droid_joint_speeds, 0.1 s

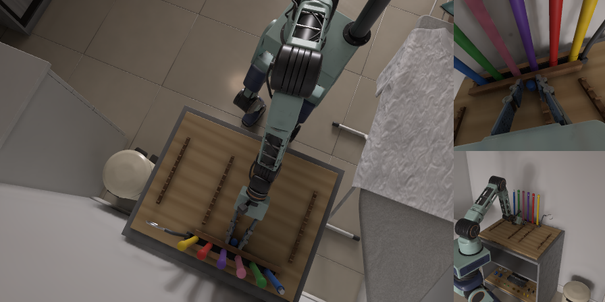R joints -16 55 5 107 12 -38 -9, 681 210 49, 80 19 -57, 23 -97 0, 33. Torso joints 394. Base. Camera 647 159 1100, -17 -14 -97, -60 80 -1

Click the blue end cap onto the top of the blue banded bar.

[0.00, 0.00, 0.00, 0.00, 0.00, 0.00, 0.00, 1.00, 0.000, 0.000, 0.000, 0.00]
